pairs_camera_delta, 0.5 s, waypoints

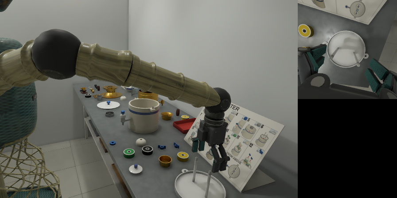R 214 224 708, -4 95 31, 34 31 -89, 112. Base. Camera 557, 4 -95 -31

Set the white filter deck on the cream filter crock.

position x=-1 y=+40 z=+17 rotation rx=+0.1 ry=-0.5 rz=-0.2 | base forward=+0 left=+0 turn_left=+0.0
